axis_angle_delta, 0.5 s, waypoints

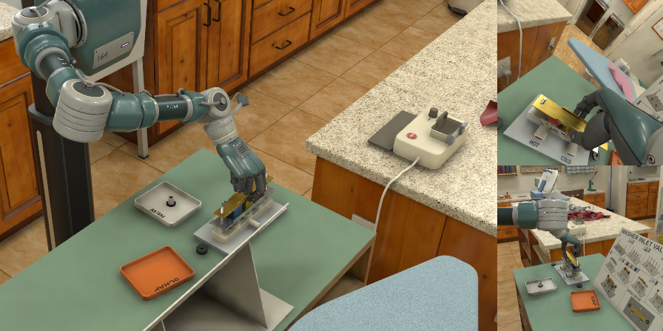R 543 -12 953, -1 1 -100, 100 -1 -1, 27, tips 15 22 124, 24 63 126, 6 64 125, -10 40 66, -22 39 59. Base. Camera 1312 -1154 2045, -45 67 -59, 81 59 5

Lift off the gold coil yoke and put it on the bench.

position: 0.0 0.0 1.2; gripper: 0.8; thumb: 0.1 1.7 -0.3; index: -0.1 -0.8 -0.2; middle: 0.0 -0.7 -0.2; ring: 0.0 0.0 -0.4; little: 0.1 0.0 -0.3
base: 0.0 0.0 0.0
